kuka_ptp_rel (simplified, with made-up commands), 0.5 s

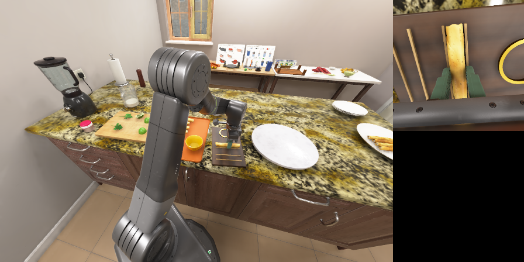R joints 74 38 81 0 61 -118, 138 -518 102, 0 0 -100, 69 -73 0, 25. Torso joints 435. Base. Head -42 42. Camera -108 -59 643, 55 -50 -67, -67 -74 0

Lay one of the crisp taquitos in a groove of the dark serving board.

PTP_REL {A1 -0.05, A2 0.00, A3 -0.01, A4 0.03, A5 0.01, A6 0.02}
GRIP(31.6)
